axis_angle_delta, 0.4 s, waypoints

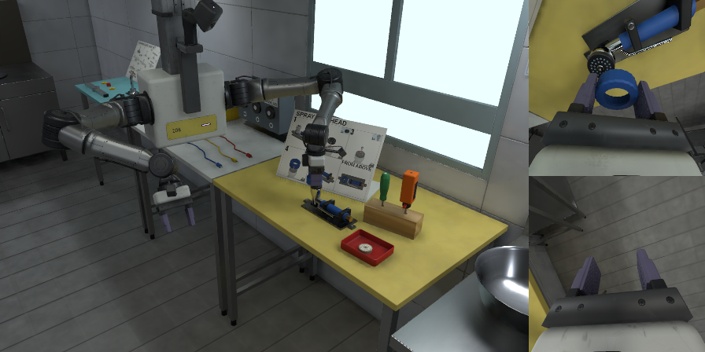R 631 -246 199, 54 -1 -84, -2 -100 0, 58. L 493 312 138, 1 0 -100, 89 -46 0, 57. Base. Camera 1653 -526 884, -78 42 -46, 48 88 -1

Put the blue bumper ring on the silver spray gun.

right position: 0.0 0.0 0.0; rotation: -0.11 -0.11 0.99 0.5
left position: -2.0 2.3 -1.7; rotation: 0.00 0.00 1.00 35.4; gripper: 4.6
